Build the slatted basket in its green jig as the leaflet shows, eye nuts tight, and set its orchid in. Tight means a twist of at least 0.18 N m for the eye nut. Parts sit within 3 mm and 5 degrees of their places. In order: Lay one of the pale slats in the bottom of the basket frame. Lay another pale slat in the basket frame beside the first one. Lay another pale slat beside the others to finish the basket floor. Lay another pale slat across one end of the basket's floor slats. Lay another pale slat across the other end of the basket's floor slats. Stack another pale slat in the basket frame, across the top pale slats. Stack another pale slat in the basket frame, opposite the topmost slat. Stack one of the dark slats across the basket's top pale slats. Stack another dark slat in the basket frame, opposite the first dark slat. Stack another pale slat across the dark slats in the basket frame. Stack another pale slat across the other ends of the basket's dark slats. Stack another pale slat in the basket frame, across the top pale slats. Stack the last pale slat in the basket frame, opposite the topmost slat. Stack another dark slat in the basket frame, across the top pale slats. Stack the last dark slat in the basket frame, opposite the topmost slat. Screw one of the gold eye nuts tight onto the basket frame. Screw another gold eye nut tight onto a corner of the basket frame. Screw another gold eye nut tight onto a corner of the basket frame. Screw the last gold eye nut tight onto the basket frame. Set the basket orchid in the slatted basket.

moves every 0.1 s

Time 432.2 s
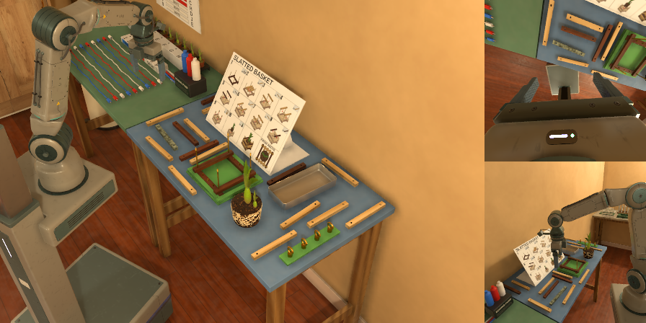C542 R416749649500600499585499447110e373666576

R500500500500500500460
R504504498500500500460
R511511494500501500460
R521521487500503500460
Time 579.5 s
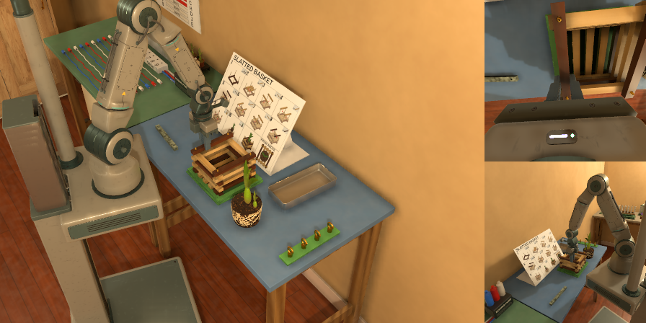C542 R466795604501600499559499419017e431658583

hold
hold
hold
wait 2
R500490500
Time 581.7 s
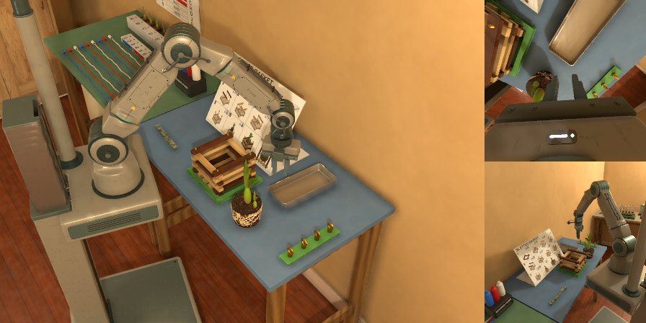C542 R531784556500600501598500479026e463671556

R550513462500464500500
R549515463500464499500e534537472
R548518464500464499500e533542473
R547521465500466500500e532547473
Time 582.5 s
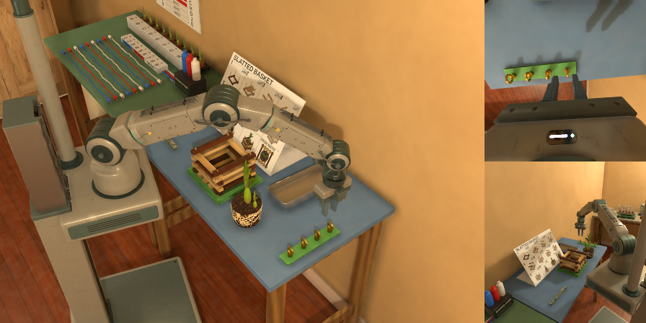C542 R567800529499600501582500557026e488705536

R506516497
hold
R500503501
hold
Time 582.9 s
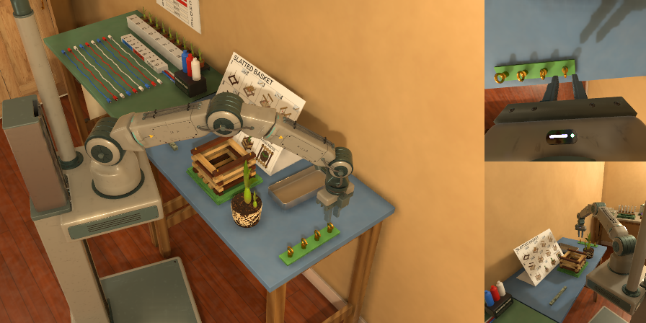C542 R569804528499600501582500557026e489709535

hold
hold
R500508500500499500500
R500517500
R500523500500499500500
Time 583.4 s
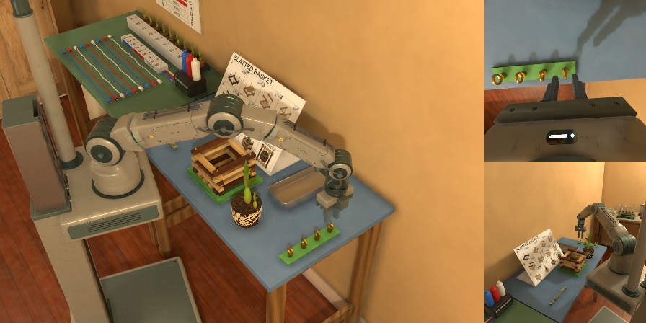C542 R568806528499600501581500558026e490711535

R501521500
R500517500
R500512500
R500507500
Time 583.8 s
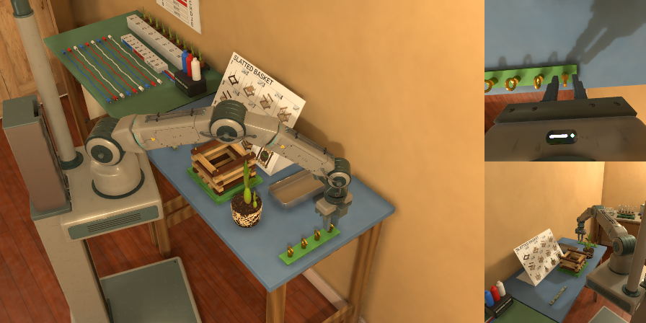C542 R569815528500600501581500558026e491715535

hold
hold
R500499500500500500474
hold
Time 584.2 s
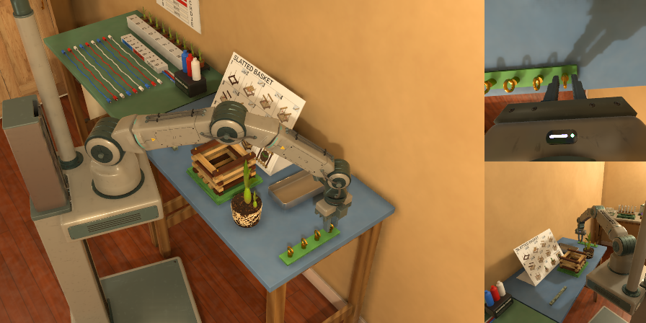C542 R569815528500600501581500558009e491716535

hold
hold
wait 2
R500490500
R499478501
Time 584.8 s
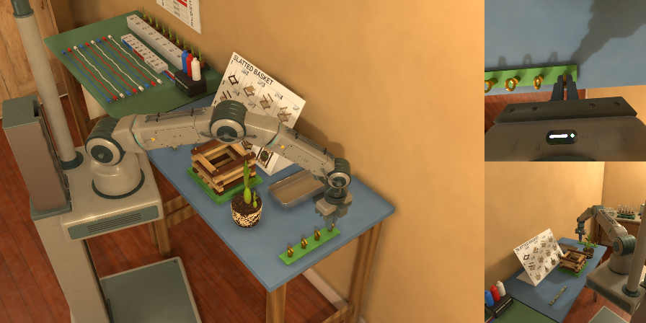C542 R569813528499600501581500558005e491715535

R496463505500499500500
R490456511500497500500
R479457523500494500500
R469463534500491500500
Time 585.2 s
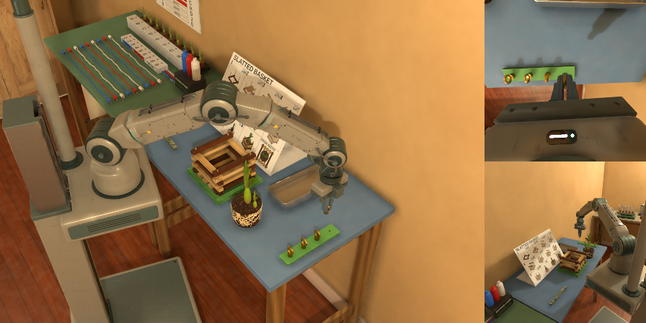C542 R563797535500600501578499563005e486701537

R462471542500488500500
R459477546500486501500
R458483547500486501500
R458485547500486501500e474466522
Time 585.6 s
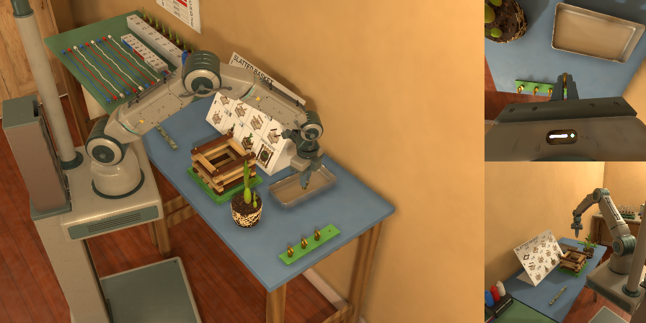C542 R546788553500600501564499577005e475682543

R458486547500486500500
R458487547500486500500
R458488547500486501500
R458489547500486501500
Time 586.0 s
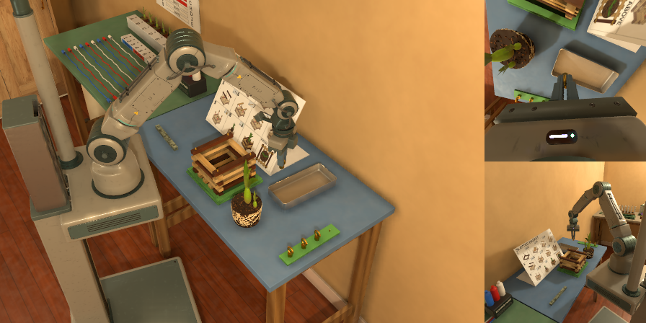C542 R528783572500600500548500588005e464671552

R458490547500487500500
R457491547500487500500
R457491547500486501500
R458492548500486501500
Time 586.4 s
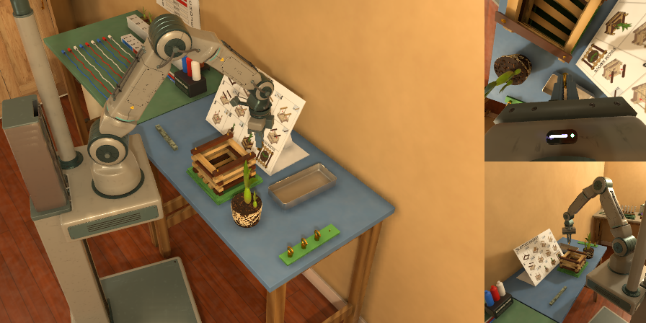C542 R511779590500600500530500595005e454664558

R458493548500486500500
R457494548500487500500
R458496547501489500500
R461500544501491501500
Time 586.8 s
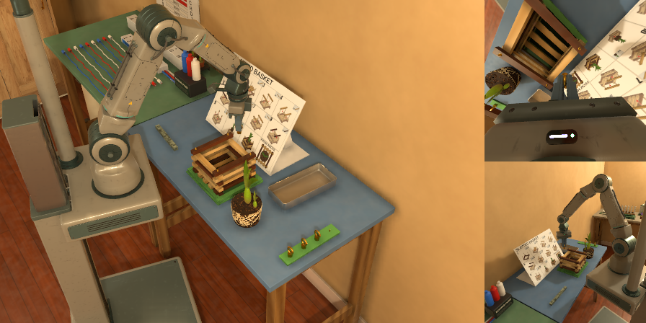C542 R495777607501600500515500599005e446660565

R468506536500495501500
R477512526500498500500
R488515513
R496514504
